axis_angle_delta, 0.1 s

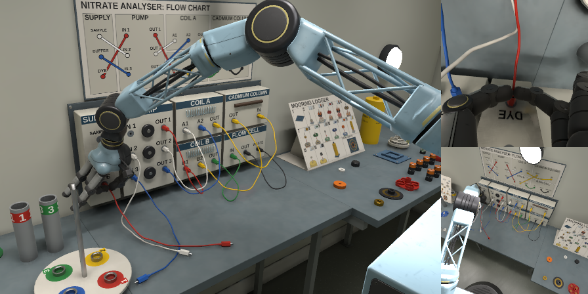R 954 265 113, 31 0 -95, 4 100 1, 0, tips 0 -14 159, 30 112 167, 0 8 160, -30 112 167. Base. Camera 12 701 652, 67 -65 -37, -68 -73 3

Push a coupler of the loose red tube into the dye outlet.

position: 0.1 0.0 0.1; rotation: -0.09 -0.75 0.65 0.1; gripper: 0.1; thumb: 0.0 0.7 -0.5; index: 0.0 0.9 -0.7; middle: 0.0 -1.0 -0.7; ring: 0.0 0.8 -0.6
base: 0.0 0.0 0.0
